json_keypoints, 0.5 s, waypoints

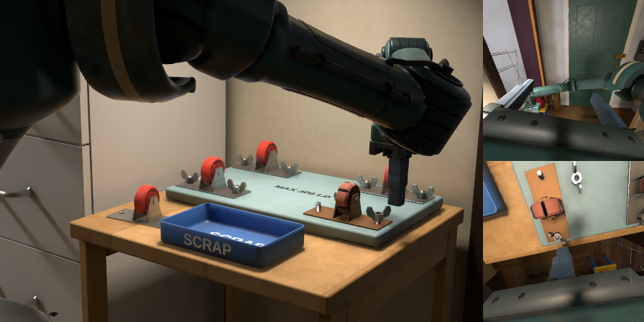R 537 -416 72, 0 1 -100, 93 -37 0, 0. L 401 -85 470, -26 -96 -7, -93 27 -26, 110. Base. Camera -588 -463 398, 94 24 -24, 25 -97 1
{"right": {"points": [536.5, -417.4, 192.1, 527.6, -412.8, 72.1, 546.2, -420.2, 72.1]}, "left": {"points": [432.1, 30.1, 478.6, 340.4, -67.7, 453.3, 460.8, -103.1, 487.2]}, "base": [0.0, 0.0, 0.000]}

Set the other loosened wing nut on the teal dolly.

{"right": {"points": [538.6, -392.4, 186.2, 518.1, -397.7, 66.0, 560.3, -385.5, 66.3]}, "left": {"points": [431.8, 30.1, 478.8, 340.1, -67.7, 453.4, 460.5, -103.1, 487.4]}}
